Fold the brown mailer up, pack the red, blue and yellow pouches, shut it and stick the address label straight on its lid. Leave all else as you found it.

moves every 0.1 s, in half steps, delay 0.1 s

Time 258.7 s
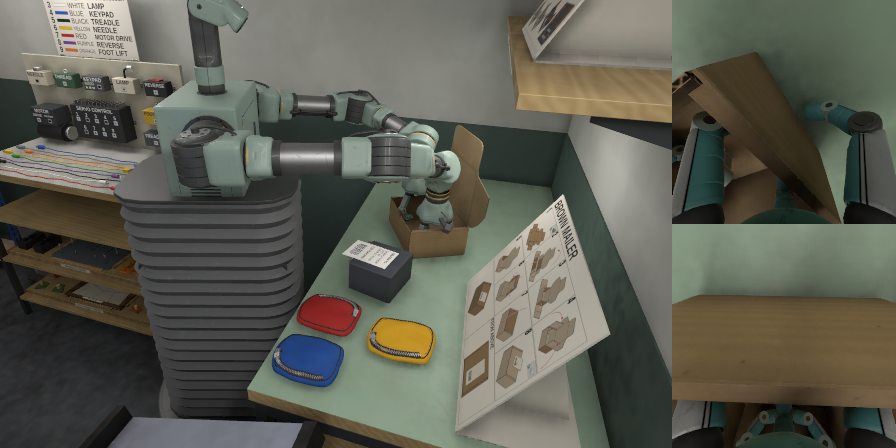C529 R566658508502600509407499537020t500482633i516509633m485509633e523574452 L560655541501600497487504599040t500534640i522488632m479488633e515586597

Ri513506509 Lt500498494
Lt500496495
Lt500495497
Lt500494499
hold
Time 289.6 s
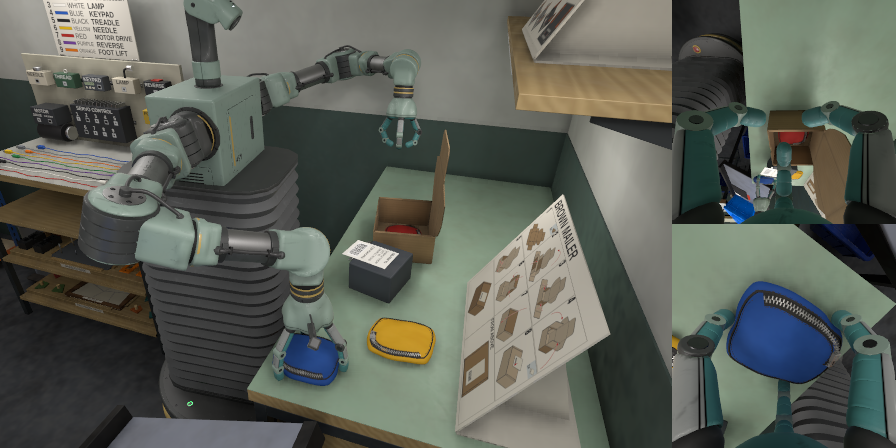C529 R487655403500600500406500534117t500432650i557533650m442533650e424572382 L548611573498599483594508534044t500530633i526485632m474485633e505560638

Rt500508500i485491500m513492500
Rt500509499i483490500m515491500
Rt500508499i485491499m515492500
Rt500509498i488493498m513493498
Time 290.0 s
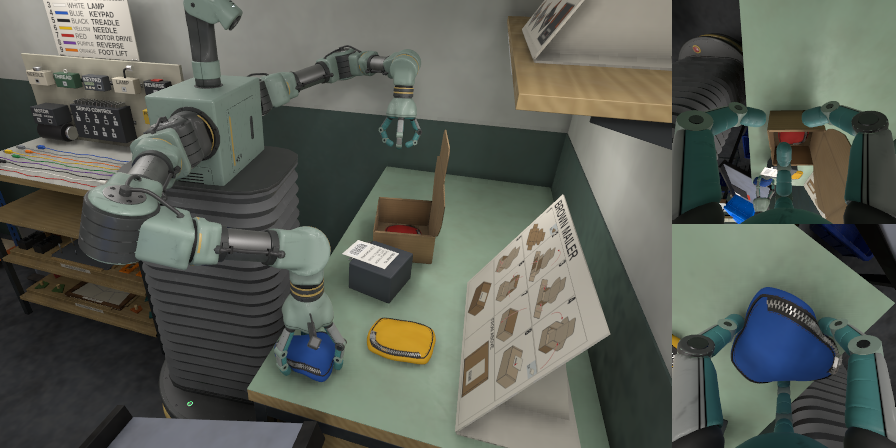C529 R487655403499600500406499534089t500443650i542524650m455526650e424572382 L548611573498599483594508534044t500530633i526485632m474485633e505560638

Rt500511497i495497497
R499502499499502499500i503502498m500500497
Rm496503496
R497498500m492504495
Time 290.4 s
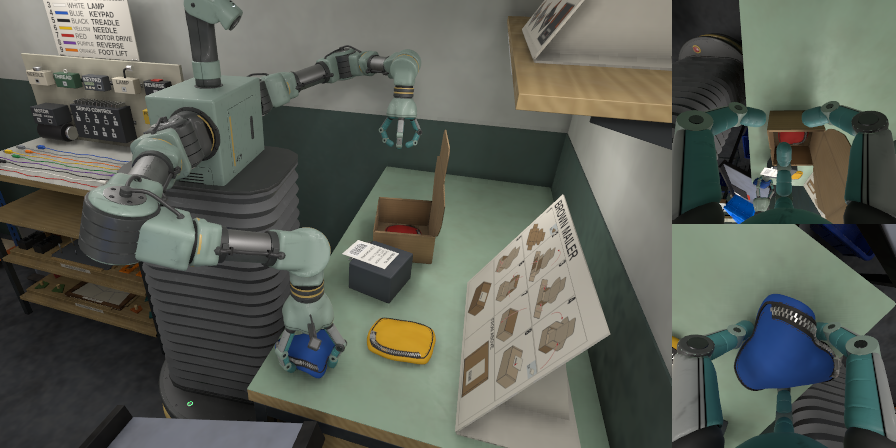C529 R487655403500600500406500534072t500454647i537521647m462522647e424572382 L548611573498599483594508534044t500530633i526485632m474485633e505560638

Ri503502499m497502498
Ri503502499m501499501
Ri501501499
Ri499500500m503498502
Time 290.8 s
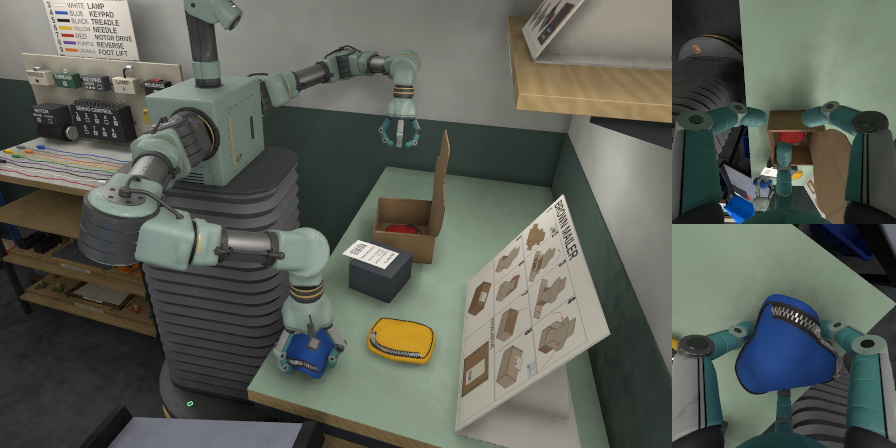C529 R487655403500600500406500534078t500455647i541523646m458524645e423572382 L548611573498599483594508534044t500530633i526485632m474485633e505560638

hold
R499496501
R499476501i499499500
R499450501
R499416501
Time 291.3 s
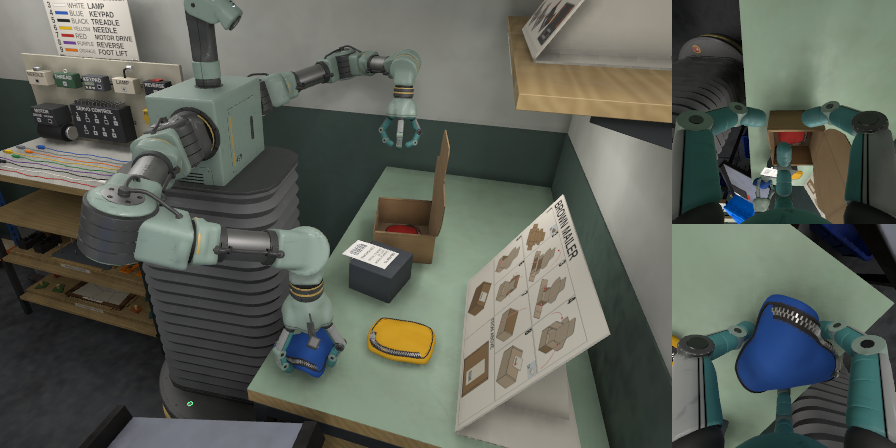C529 R487654403500600500406500534075t500455647i540523646m460523647e423572382 L548611573498599483594508534044t500530633i526485632m474485633e505560638

R499392501
R501378507500502500500
R507376518500504500500
R525394548501514501500m501500500
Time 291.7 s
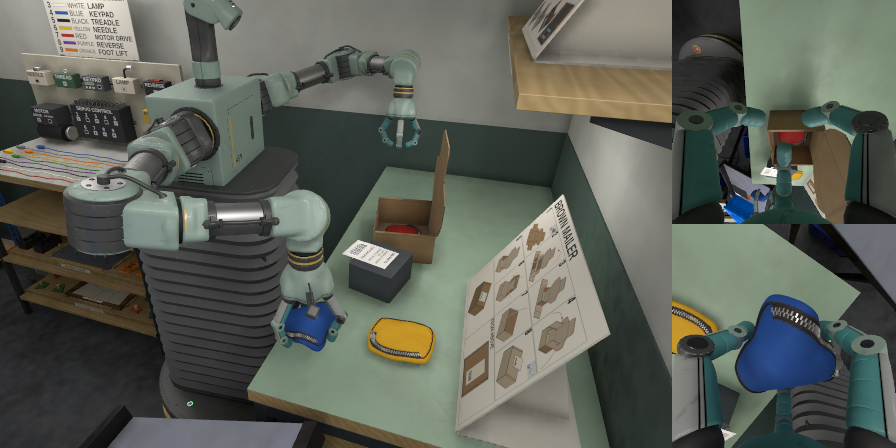C529 R487636403501600500406501535075t500455647i540523646m460523647e420568382 L548611573498599483594508534044t500530633i526485632m474485633e505560638

R545420582501524501500
R562452613500534503500
R570478628499540501500
R573492633500542500500
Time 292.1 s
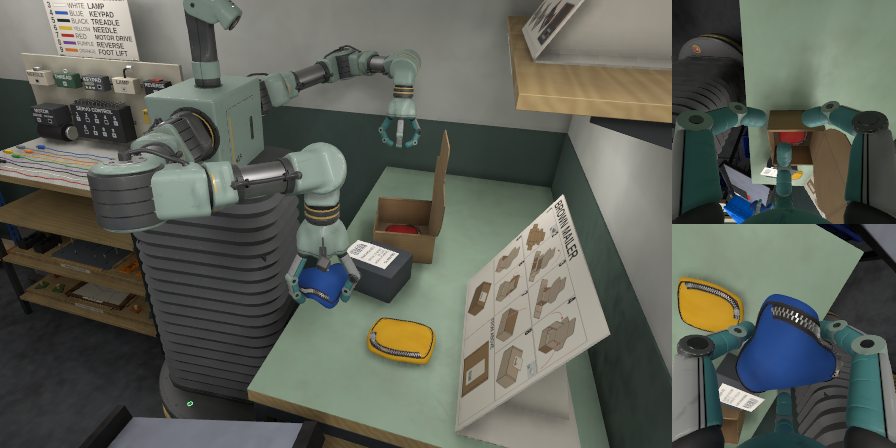C529 R495623417500600500412500548075t500455647i540523646m461523647e429561384 L548611573498599483594508534044t500530633i526485632m474485633e505560638

R574498635501542499500
R574498635501542499500
R573498633501542499500e631490573
R573498633501542499500
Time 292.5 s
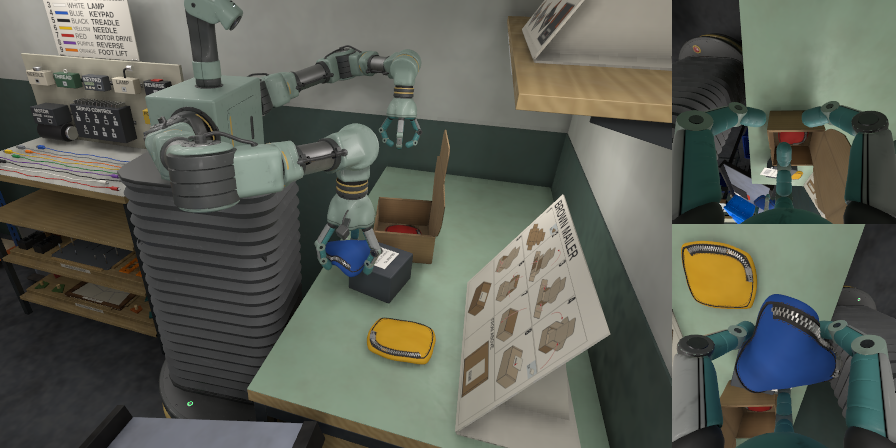C529 R510623443500600499429500571075t500455647i540523646m461523647e458557396 L548611573498599483594508534044t500530633i526485632m474485633e505560638

R573498633501542499500
R572500635501544499500
R572500635501546499500
R569504629501546499500
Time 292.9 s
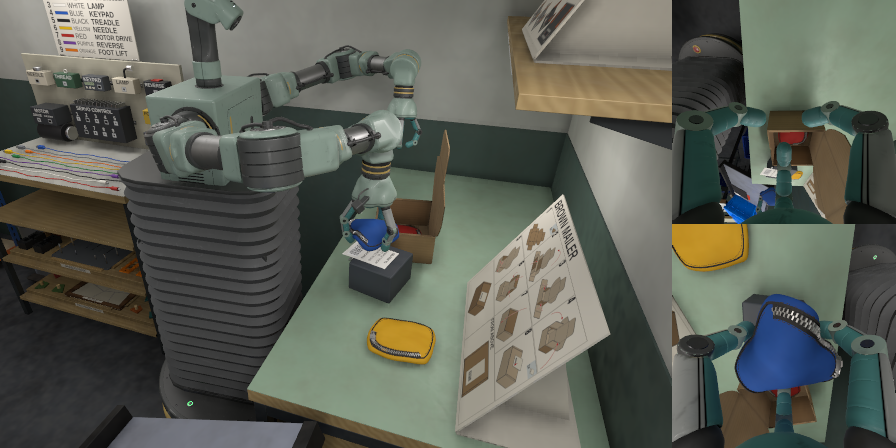C529 R521623463500600500447500585075t500455647i540523646m461523647e473557408 L548611574498599483594508534044t500530633i526485632m474485633e505560638

R563504623501546499500
R559508619501548499500
R556508616501550499500
R556510616501550499500
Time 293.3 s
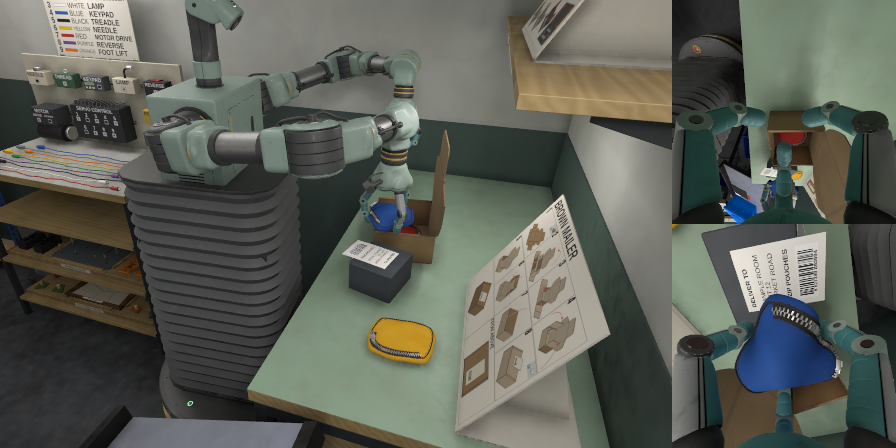C529 R533625485500600500473500596075t500455647i540523646m461523647e489559426 L548611574498599483594508534044t500530633i526485632m474485633e505560638

R556510613501552499500
R556512613499552499500
R555512612499550499500
R538508584501538499500
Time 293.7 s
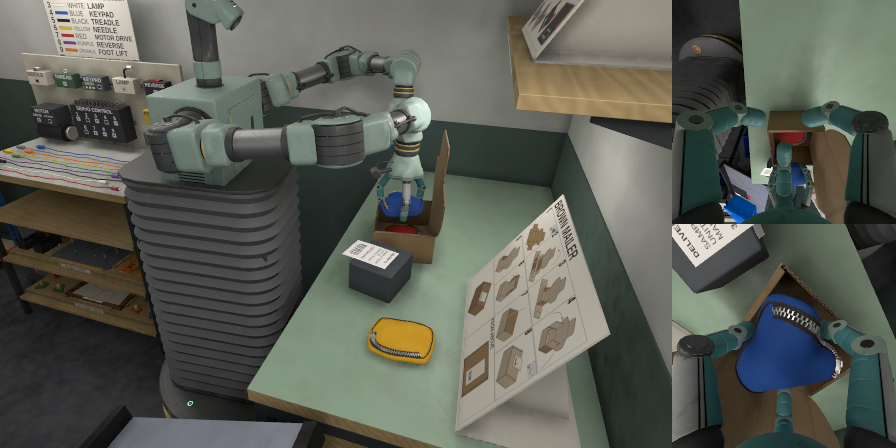C529 R544627507499600499507501600075t500455647i540523646m461523647e501564452 L548611574498599483594508534044t500530633i526485632m474485633e505560638

R518502547
hold
hold
hold
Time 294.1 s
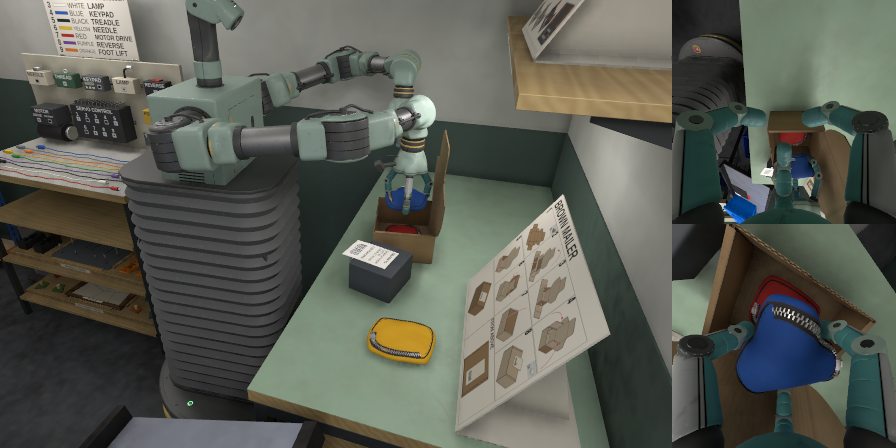C529 R547628513500600500516500599075t500455647i540523646m461523647e502565458 L548611574498599483594508534044t500530633i526485632m474485633e505560638

hold
hold
hold
R497498497
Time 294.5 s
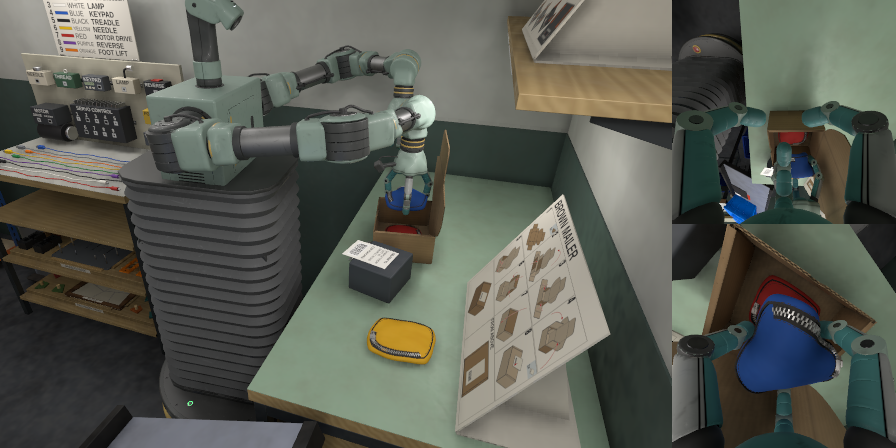C529 R547628513500600500516500599075t500455647i540523646m461523647e502565458 L548611574498599483594508534044t500530633i526485632m474485633e505560638

hold
hold
R497498497
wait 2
R496532499
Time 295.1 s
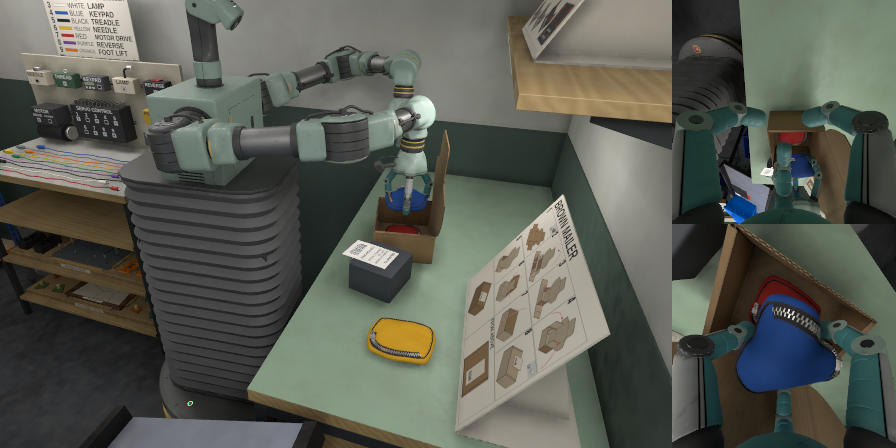C529 R547628513500600500516500599075t500455647i540523646m461523647e502565458 L548611574498599483594508534044t500530633i526485632m474485633e505560638

R496566499
R496592499
R496590499
R496576499
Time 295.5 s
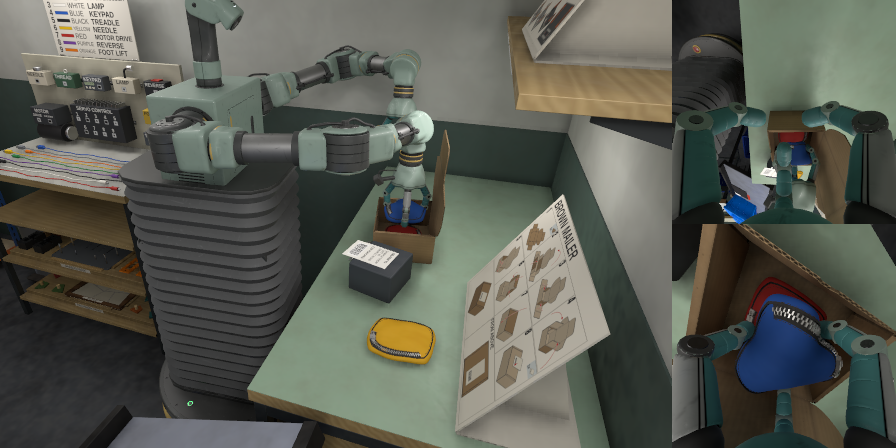C529 R547639513500600500516500599075t500455647i540523646m461523647e503571458 L548611574498599483594508534044t500530633i526485632m474485633e505560638

R496558499
R497532500
hold
hold
